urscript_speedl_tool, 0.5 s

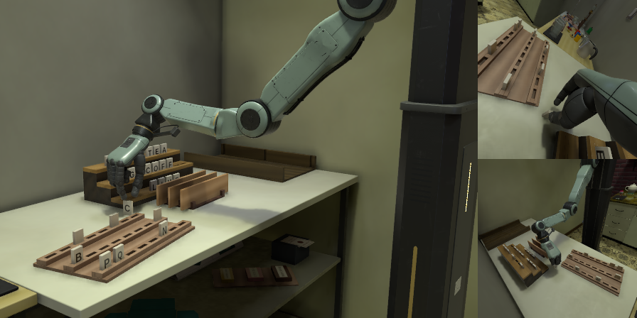R -310 407 1474, 1 100 0, -67 0 -74, 8, tips 19 37 149, 21 75 150, 8 53 87, -13 48 79. Base. Camera 477, 0 20 98, 100 -1 0

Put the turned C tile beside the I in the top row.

speedl(in_tool([0.000, 0.001, 0.001, -0.01, 0.00, 1.35]), a=5)
rq_move(239)
set_thumb([0.000, 0.000, 0.000])
set_index([0.000, 0.000, 0.000])
set_middle([0.000, -0.001, 0.003])
set_ring([0.000, 0.000, 0.000])
set_base([0.000, 0.000, 0.000])
